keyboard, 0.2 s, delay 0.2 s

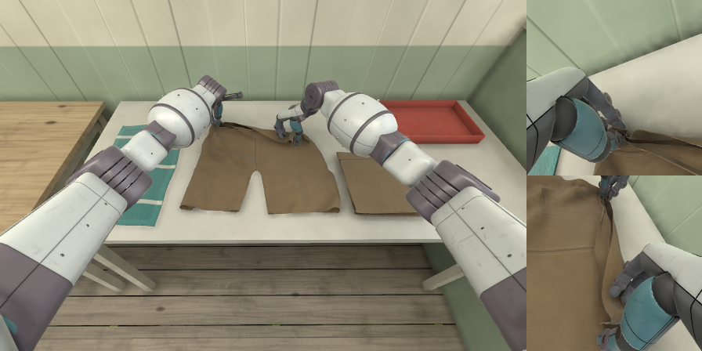R 104 675 716, 7 99 -7, -70 10 71, 54, tips 21 21 153, 30 95 155, 5 95 154. L -201 684 827, -1 100 0, 38 1 -92, 0, tips 23 -53 151, 33 -71 154, 6 -67 153. Base. Head 0 52. Camera 715, 0 79 61, 100 0 0

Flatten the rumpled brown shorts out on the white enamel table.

R> f4 x1
